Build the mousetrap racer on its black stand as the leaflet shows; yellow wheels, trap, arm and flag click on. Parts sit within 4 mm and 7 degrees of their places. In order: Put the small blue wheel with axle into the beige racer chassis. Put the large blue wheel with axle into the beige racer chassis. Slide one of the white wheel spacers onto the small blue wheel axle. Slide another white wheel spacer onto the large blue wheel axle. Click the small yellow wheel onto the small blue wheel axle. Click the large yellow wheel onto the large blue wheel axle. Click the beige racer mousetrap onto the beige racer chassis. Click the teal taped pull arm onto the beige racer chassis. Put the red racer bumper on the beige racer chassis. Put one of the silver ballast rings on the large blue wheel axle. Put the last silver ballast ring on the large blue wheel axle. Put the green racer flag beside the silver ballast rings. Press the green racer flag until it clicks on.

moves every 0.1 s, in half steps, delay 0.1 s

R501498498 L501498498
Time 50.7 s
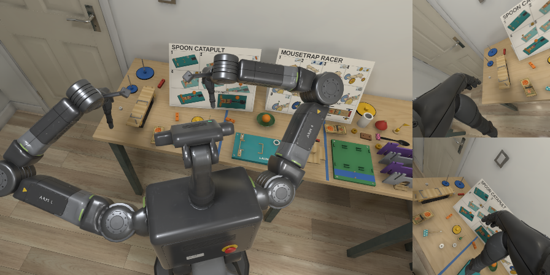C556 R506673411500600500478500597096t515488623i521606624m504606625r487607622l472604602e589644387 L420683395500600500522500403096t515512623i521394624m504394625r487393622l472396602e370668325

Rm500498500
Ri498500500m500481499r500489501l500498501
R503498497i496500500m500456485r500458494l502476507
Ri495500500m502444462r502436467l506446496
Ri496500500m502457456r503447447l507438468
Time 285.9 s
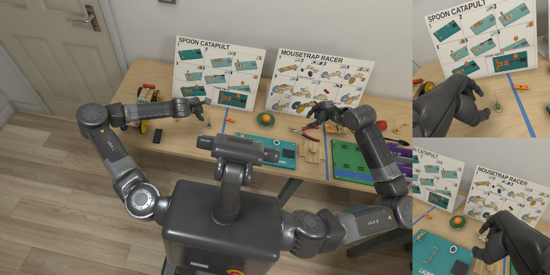C556 R606705406460591507518500598019t515523624i515571626m506543574r490541566l478540559e649695313 L501735435537593502506500400017t515476624i516431625m507456575r490460566l478461560e411675378

L534560503
L536558501e538528527
L528546500e534520521
L515536497
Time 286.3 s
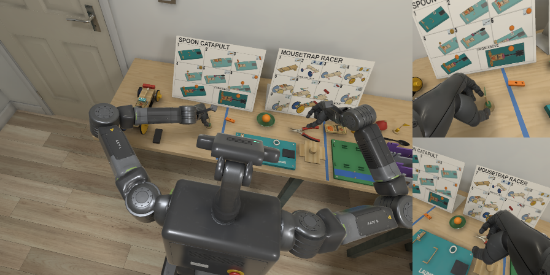C556 R606705407460591507518500598019t515523624i515571626m506543574r490541566l478540559e649695313 L507747435538593502507499400017t515476624i516431625m507456575r490460566l478461560e417681383

L505526497
L500514497
L498504499
hold
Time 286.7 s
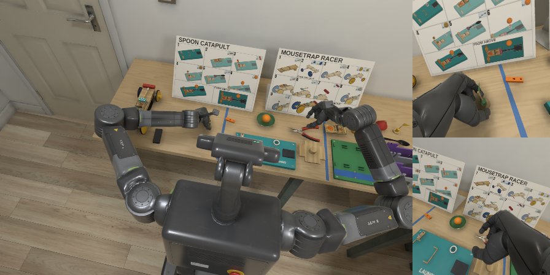C556 R606705406460591507518500598019t515523624i515571626m506543574r490541566l478540559e649695313 L509752435538593502507500400017t515476624i516431625m507456575r490460566l478461560e420684385

hold
Lt500495500i500503500
hold
hold
Lt500496500i500503500
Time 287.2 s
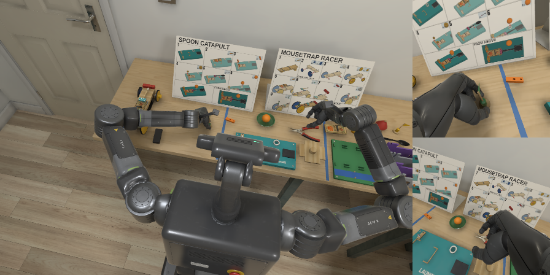C556 R606705406460591507518500598019t515523624i515571626m506543574r490541566l478540559e649695313 L509752435538593502507500400012t515472624i516433625m507456575r490460566l478461560e420684385

Li500503500
Lt500497500
Lt500497500i500503500
Lt500497500i500503500
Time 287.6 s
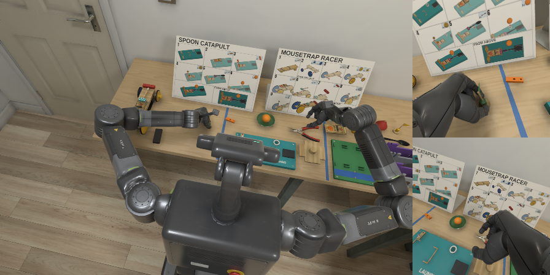C556 R606705406460591507518500598019t515523624i515571626m506543574r490541566l478540559e649695313 L509752435538593502507500400007t516468624i516436625m507456575r490460566l478461560e420684385

Lt500497500i500503500
Lt500497500i500503500
Lt499497500i500504500
Lt500501500i499500500
Lt500497499i500503499m500500499r500500499l501500499
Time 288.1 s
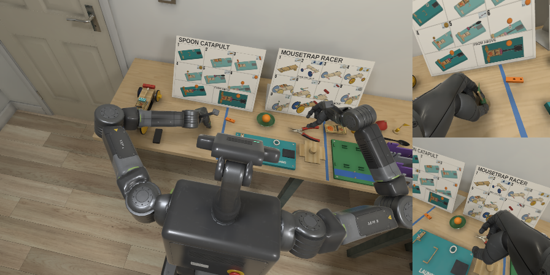C556 R606705406460591507518500598019t515523624i515571626m506543574r490541566l478540559e649695313 L509752435538593502507500400003t515465624i516439625m507456575r490460566l478461560e420684385

Lt501492497i501507497m500500497r500500497l501500497
Lt501489496i502510496
Lm500500497r500500497
L498488499i501509497m500500497r500500497l501500497
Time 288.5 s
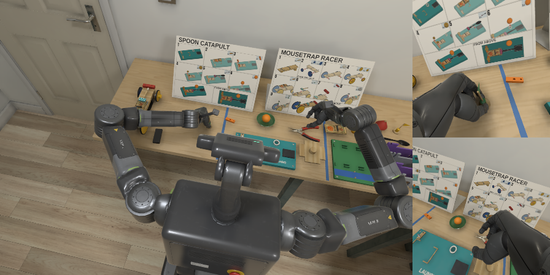C556 R606705406460591507518500598019t515523624i515571626m506543574r490541566l478540559e649695313 L509752435538593502507500400001t516464624i516440625m507456572r490460564l479461558e420684385

L498470499m500500497
L498446499m500500497r500500497
L498428499m500500497r500500497l500500498
L498426499e497456495
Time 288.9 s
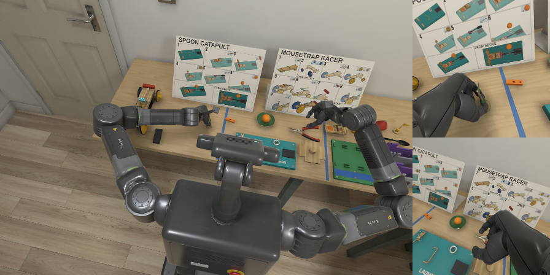C556 R606705406460591507518500598019t515523624i515571626m506543574r490541566l478540559e649695313 L509747435538593502507500400001t516464623i516440624m507456569r490460561l479461555e419682384

L498436499m500500497r500499497l500500498e497460495
L498458499e500478497
L498480499m500500497l500499498
hold
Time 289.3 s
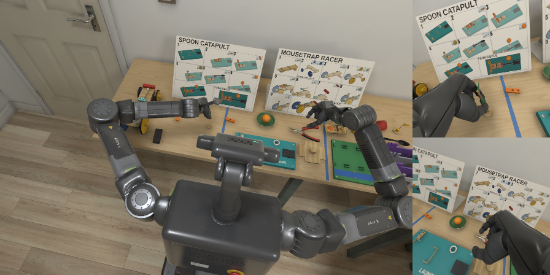C556 R606705406460591507518500598019t515523624i515571626m506543574r490541566l478540559e649695313 L509735435538593502507500400001t516464623i516440624m507456566r490460558l479461553e418675383

Lm500499497r500499499
hold
L500498497500502500500r499499499l500499499
L505492491500510500500
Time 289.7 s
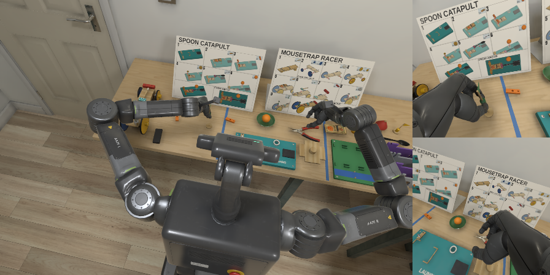C556 R606705406460591507518500598019t515523624i515571626m506543574r490541566l478540559e649695313 L509734435538593502507500400002t516464623i516440624m507455563r490459557l479460551e418675383

L513486485501522498500
L518480479503532500500r500498499l500499500
L521478476503536500500
L522476474501538498500
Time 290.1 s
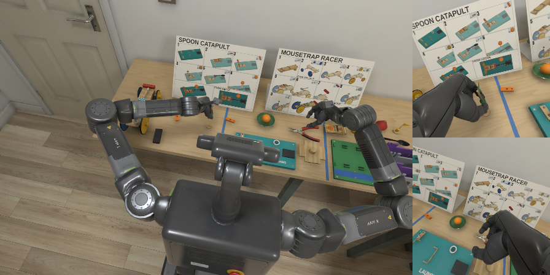C556 R606705406460591507518500598019t515523624i515571626m506543574r490541566l478540559e649695313 L511732433538593498494500400002t516464623i516440624m507455562r490458556l478459551e417674382

L523476472501540498500e498484496
L522478474500538500500
L523478472500538500500
L523478472500538500500
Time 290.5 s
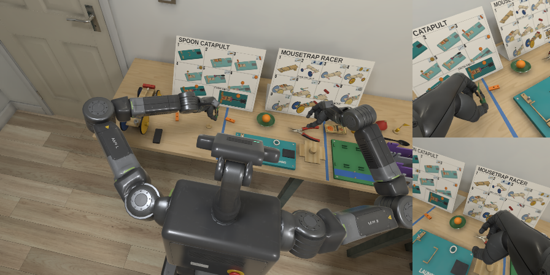C556 R606705406460591507518500598019t515523624i515571626m506543574r490541566l478540559e649695313 L516728428536593489468501405002t516464623i516440624m507455562r490457556l478458551e417671382

L522476474501540498500
L522476474501540498500
L523480472501540498500
L523478472501540498500
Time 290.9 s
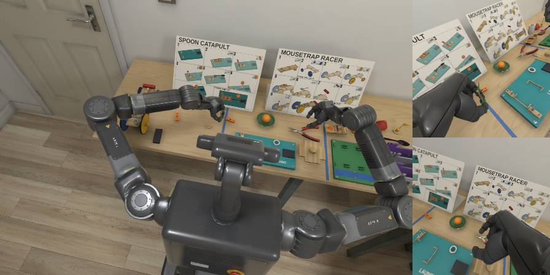C556 R606705406460591507518500598019t515523624i515571626m506543574r490541566l478540559e649695313 L521724422532593480444502417002t516464623i516440624m507455562r490457556l478458551e418671382

L523478472500538500500e521504512
L523476472500538500500e521504512
L526478472501540498500e522508514
L523478472501540498500
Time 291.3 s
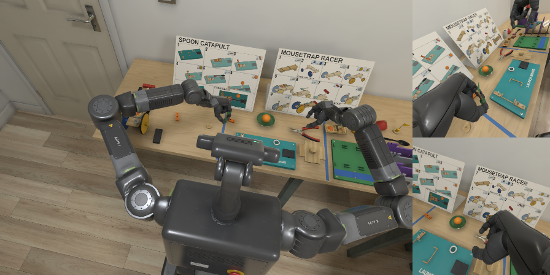C556 R606705406460591507518500598019t515523624i515571626m506543574r490541566l478540559e649695313 L526720417526593473424502435002t516464623i516440624m507455562r490457556l478458551e422672384

L522478474501540498500
L523476472501538498500
L524478471500540500500
L524478471500538500500
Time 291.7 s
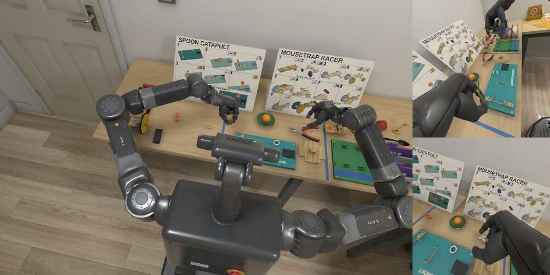C556 R606705406460591507518500598019t515523624i515571626m506543574r490541566l478540559e649695313 L530716412519593467409503458002t516464623i516440624m507455562r490457556l478458551e427675388

L523480472498538499500
L521480476500534497500
L517482480501528498500
L509490486500516500500
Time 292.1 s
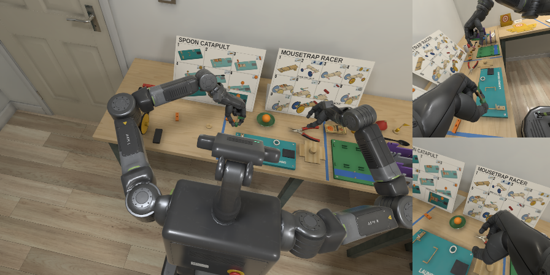C556 R606705406460591507518500598019t515523624i515571626m506543574r490541566l478540559e649695313 L535712406510592463402504482002t516464623i516440624m507455562r490457556l478458551e435677391

L500496494500506500500
L497498497
hold
hold
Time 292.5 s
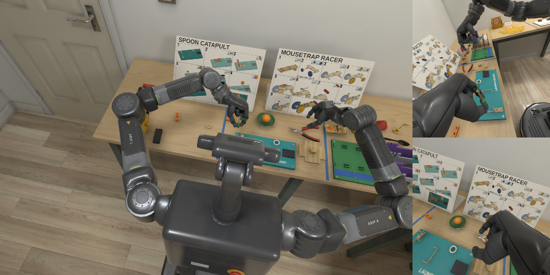C556 R606705406460591507518500598019t515523624i515571626m506543574r490541566l478540559e649695313 L536711405507593463401504490002t516464623i516440624m507455562r490457556l478458551e438677392

B500502500
B500508500
B500518499
B500528499
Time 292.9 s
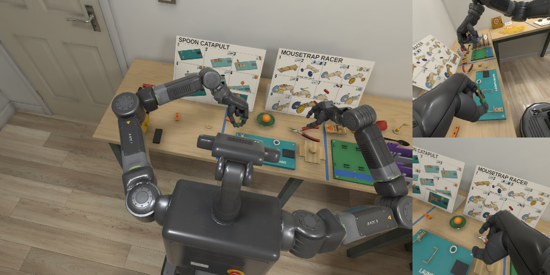C556 R606706406460591507518500598019t515523624i515571626m506543574r490541566l478540559e648695313 L536711405507593463401504490002t516464623i516440624m507455562r490457556l478458551e437677392

B500538499
B500546499
B500554498
B500559498
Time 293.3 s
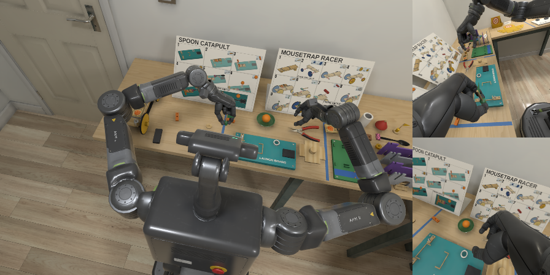C556 R592705409460591508519500598019t515523624i515571626m506543574r490541566l478540559e634695316 L522711408507593463401504490002t516464623i516440624m507455562r490457556l478458551e422677395

B500564498
L498498499 B500568498
B500571498
B500575498
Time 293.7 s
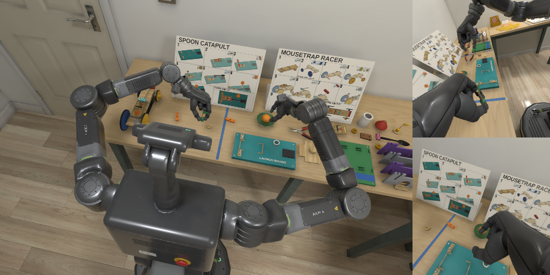C556 R567705413460591508519500598019t515523624i515571626m506543574r490541566l478540559e609695319 L497711413507593463401504490002t516464623i516440624m507455562r490457556l478458551e398677400

B500574498
B500573498
B499570498
B499567498
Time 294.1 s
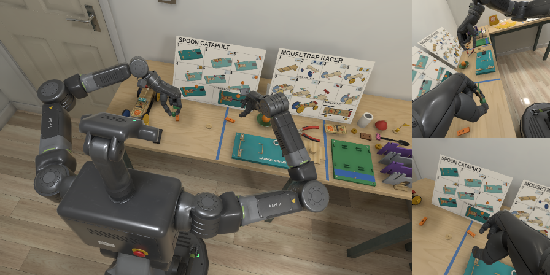C556 R537705419460591508520500598019t515523624i515571626m506543574r490541566l478540559e580695324 L467711419507593463400504491002t516464623i516440624m507455562r490457556l478458551e369677407

B500561498
B500555498
B500547499
B500540499
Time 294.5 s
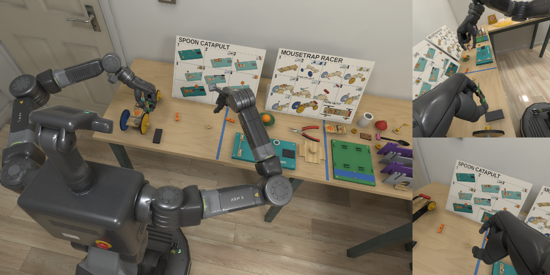C556 R513705423460591508520500598019t515523624i515571626m506543574r490541566l478540559e555695329 L443711423507593463400504491002t516464623i516440624m507455562r490457556l478458551e345677412

B500531499
B500522499
B500512500
hold
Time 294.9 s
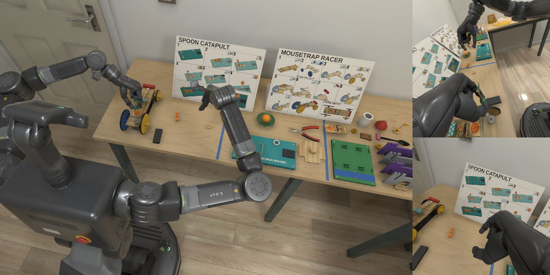C556 R500705426460591508521500598019t515523624i515571626m506543574r490541566l478540559e541695331 L430711426507593463400504492002t516464623i516440624m507455562r490457556l478458551e332677415

hold
hold
hold
hold
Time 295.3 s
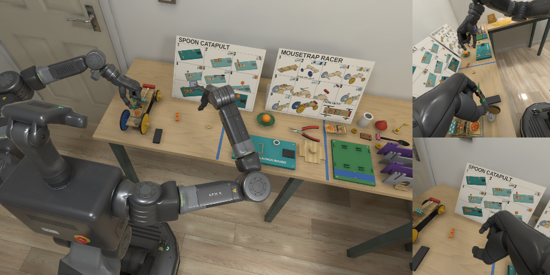C556 R500705426460591508521500598019t515523624i515571626m506543574r490541566l478540559e540695331 L430711426507593463400504492002t516464623i516440624m507455562r490457556l478458551e331677415

hold
hold
hold
hold
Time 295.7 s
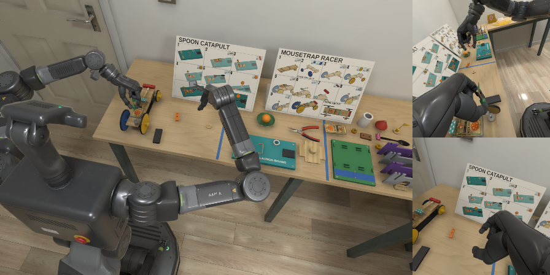C556 R499705426460591508521500598019t515523624i515571626m506543574r490541566l478540559e540695331 L429711426507593463400504492002t516464623i516440624m507455562r490457556l478458551e330677415

L494514498
L490532497
L485552496
L485560496500498500500
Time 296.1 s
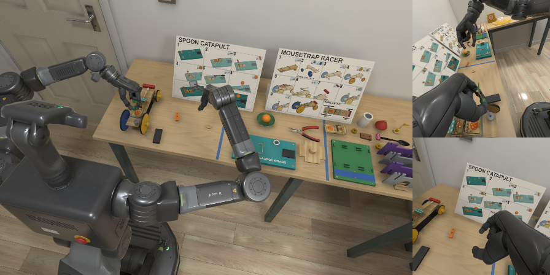C556 R500705426460591508521500598019t515523624i515571626m506543574r490541566l478540559e540695331 L429714426507593463400504492002t516464623i516440624m507455562r490457556l478458551e330679415

L487556497
L490540497
L494520498502500501500e500504500
L496506499e500496500
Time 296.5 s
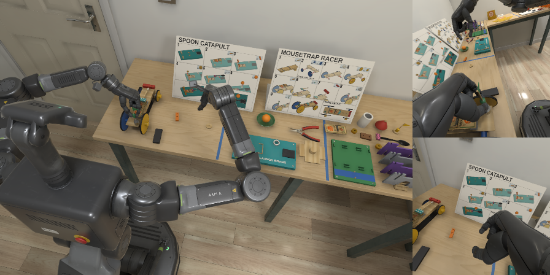C556 R499705426460591508521500598019t515523624i515571626m506543574r490541566l478540559e540695331 L427724426507593463400504491002t516464623i516440624m507455562r490457556l478458551e327684415

Le500494500
hold
hold
L498506499
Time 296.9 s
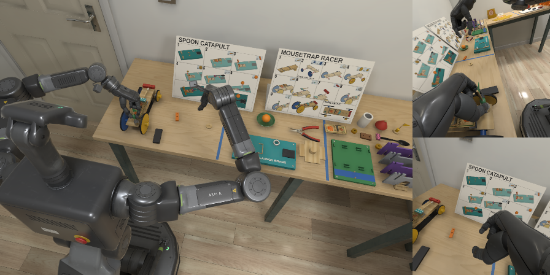C556 R500705426460591508521500598019t515523624i515571626m506543574r490541566l478540559e540695331 L427726426506593463400503491002t516464623i516440624m507455562r490457556l478458551e327684415

L498512499500502497500
L498514499
L497510500
L498508499
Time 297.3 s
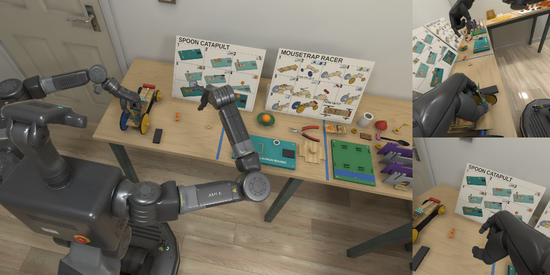C556 R500705426460591508521500598019t515523624i515571626m506543574r490541566l478540559e540695331 L427728426507593463400504492002t516464623i516440624m507455562r490457556l478458551e327685415

L497508497
hold
hold
L498498499
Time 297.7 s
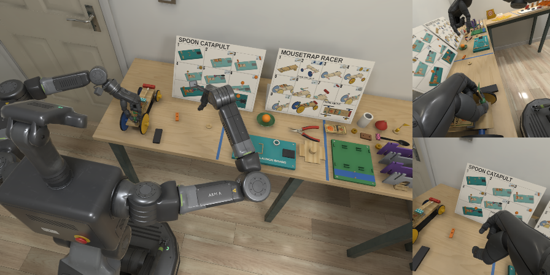C556 R499705426460591508521500598019t515523624i515571626m506543574r490541566l478540559e540695331 L427730426507593463400504492002t516464623i516440624m507455562r490457556l478458551e327687415

hold
hold
L498502499
L498506499
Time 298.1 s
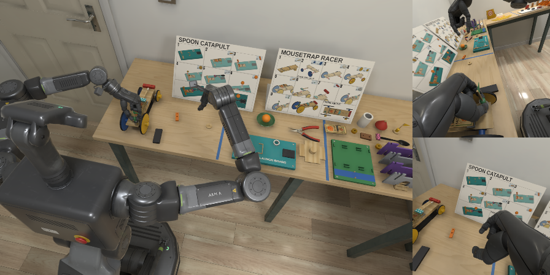C556 R499705426460591508521500598019t515523624i515571626m506543574r490541566l478540559e540695331 L427730426507593463400504492002t516464623i516440624m507455562r490457556l478458551e327687415

hold
hold
hold
Lt500494499i501507498
Lt500498499i500503499
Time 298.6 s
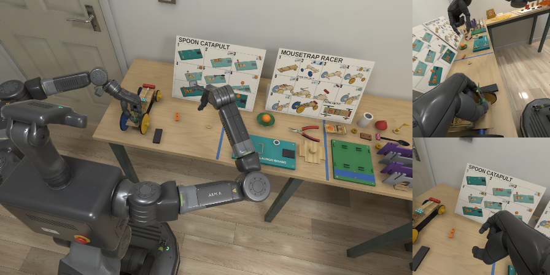C556 R499705426460591508521500598019t515523624i515571626m506543574r490541566l478540559e540695331 L427731426507593463400504492002t516464623i516440624m507455562r490457556l478458551e327687415

Lt500501500i500499500
Li500498500
Lt500501500i500498500
Lt500502500i500498500
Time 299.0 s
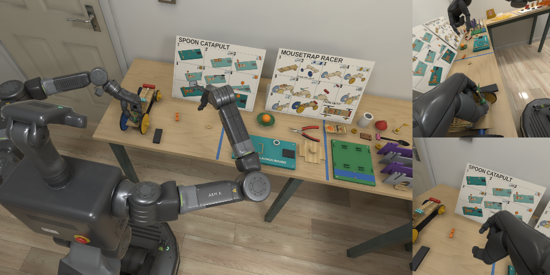C556 R499705426460591508521500598019t515523624i515571626m506543574r490541566l478540559e540695331 L427731426507593463400504492004t515466624i516439625m507455562r490457556l478458551e327687415

Lt500504500i500497500
Lt500505500m500500502r500501501l500501501
Lt500505500i500498500m500502506r500501502
Lt500504501i500498501m500502507r500502506l501502505
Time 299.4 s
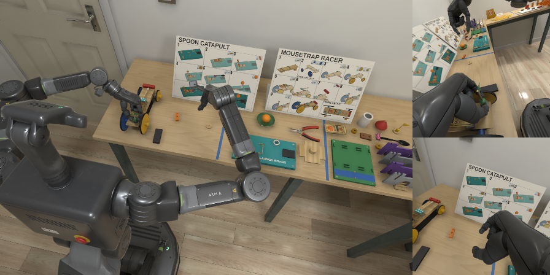C556 R499705426460591508521500598019t515523624i515571626m506543574r490541566l478540559e540695331 L427731426507593463400504492009t515469624i516436625m507455563r490457556l478458551e327687415

L497498500m499502508r500501504l501501503
L496488505m499500505r500502507l501502506
L496474507t500501500i499499500m499500504
L497460510r500501505l500501504
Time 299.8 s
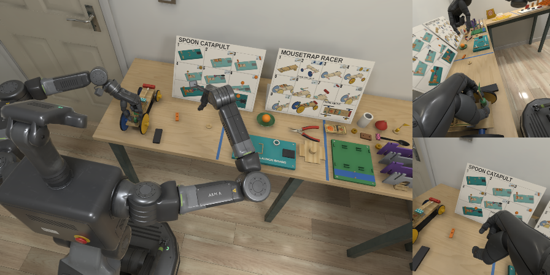C556 R500705426460591508521500598019t515523624i515571626m506543574r490541566l478540559e540695331 L426730426507593463400504492013t515473624i516433626m506457571r490459561l478460555e327687415

L495454509m500500502r500500502
L495444509e504468501
L495434509l501500501
L498440509
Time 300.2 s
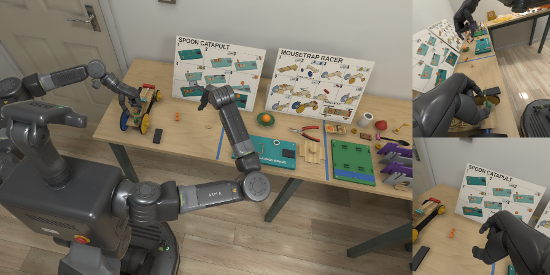C556 R499705426460591508521500598019t515523624i515571626m506543574r490541566l478540559e540695331 L426722428507593463400504492014t515474624i515432626m506457574r490460566l478461559e328683415

L498454506
L497476503
L497488500
hold
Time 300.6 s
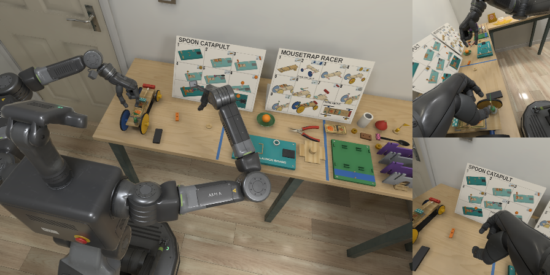C556 R500705426460591508521500598019t515523624i515571626m506543574r490541566l478540559e540695331 L426712430507593463400504492014t515473624i515432626m506457574r490460566l479461560e329679415

hold
L495498496500488500500
L493498496502476501500
L491498495500466503500
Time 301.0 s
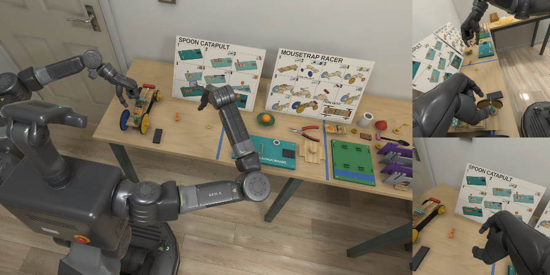C556 R500705426460591508521500598019t515523624i515571626m506543574r490541566l478540559e540695331 L426712430508593463401504487014t515473624i515432626m506457574r490460566l479461560e328678415

L491498495499462502500
L491498495499460502500e470472486
L491498495500460500500e472466484
L491498495500460500500
